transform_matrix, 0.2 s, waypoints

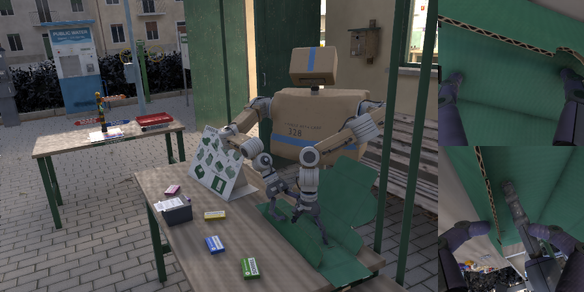R 446 60 105, 11 57 -82, -77 57 29, 45, tips 0 -33 130, 0 28 130. L 451 130 55, 0 0 -100, -27 -96 0, 126, tips 0 75 146, 0 -75 146. Base. Camera 1495 507 800, -76 -56 -33, -56 82 -8
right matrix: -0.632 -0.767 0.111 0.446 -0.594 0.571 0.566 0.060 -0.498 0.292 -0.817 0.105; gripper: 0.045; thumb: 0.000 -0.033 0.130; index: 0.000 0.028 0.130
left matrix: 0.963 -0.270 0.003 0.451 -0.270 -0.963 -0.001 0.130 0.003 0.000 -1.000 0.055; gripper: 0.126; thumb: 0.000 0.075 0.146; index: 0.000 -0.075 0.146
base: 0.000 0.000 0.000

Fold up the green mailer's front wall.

right matrix: -0.568 -0.821 0.048 0.426 -0.653 0.485 0.581 0.070 -0.501 0.299 -0.812 0.095; gripper: 0.043; thumb: 0.000 -0.027 0.128; index: 0.000 0.032 0.131
left matrix: 0.964 -0.266 -0.001 0.451 -0.266 -0.964 -0.001 0.130 -0.001 0.001 -1.000 0.044; gripper: 0.119; thumb: 0.000 0.064 0.149; index: 0.000 -0.058 0.151
